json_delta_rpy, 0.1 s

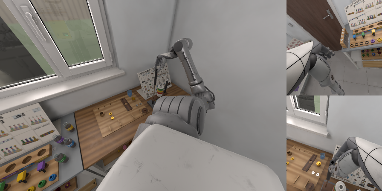R 253 -714 413, 22 34 -91, 84 -54 0, 3, tips 16 37 134, 17 64 135, 7 49 68, -11 46 60. L 451 510 372, 0 0 -100, -100 0 0, 104, tips 9 10 133, 25 -112 135, 6 -113 135, -11 -113 131. Base. Head -66 44. Camera 85 -76 774, 29 -66 -70, -91 -40 0

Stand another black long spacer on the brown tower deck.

{"right": {"position": {"x": 0.0, "y": 0.1, "z": -7.9}, "grip": 0.00}}
